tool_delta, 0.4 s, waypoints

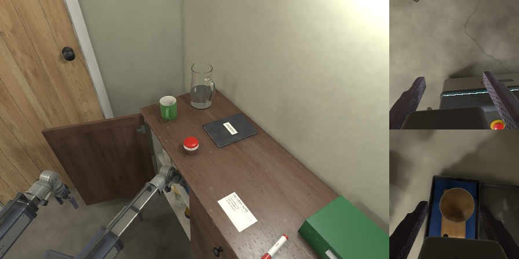R -7 1095 733, 50 81 29, 50 0 -87, 72. L -664 1139 635, 0 100 0, 97 0 -26, 80. Camera 1567, 0 69 73, 100 0 0

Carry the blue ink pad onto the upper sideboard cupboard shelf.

R495500508500500500490 L500500509
